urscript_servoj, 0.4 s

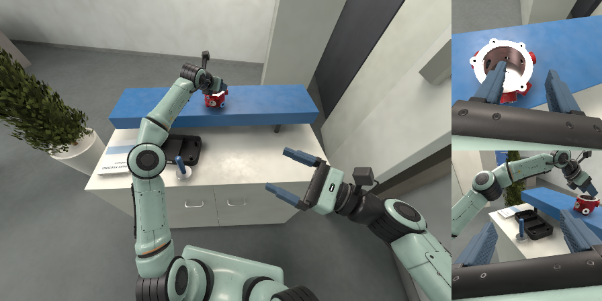R joints -24 -31 -18 132 64 55 66, 251 -74 1271, 36 93 -7, 92 -35 20, 94. L joints 13 42 51 46 122 -53 7, 676 183 1206, 78 -16 -61, -20 -98 2, 59. Torso joints 336. Camera 28 14 1614, 59 12 -80, 20 -98 0
servoj([-0.4109, -0.5350, -0.3122, 2.3033, 1.1113, 0.9550, 1.1564]) # right
rq_move(0) # right
servoj([0.2217, 0.7324, 0.8935, 0.8012, 2.1350, -0.9211, 0.1154]) # left
rq_move(94) # left
set_torso([0.336])

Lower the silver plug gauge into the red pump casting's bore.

servoj([-0.4110, -0.5346, -0.3113, 2.3030, 1.1116, 0.9540, 1.1567]) # right
servoj([0.8367, 0.5971, 1.3077, 1.3752, 2.4195, -0.5430, -0.1273]) # left
rq_move(78) # left
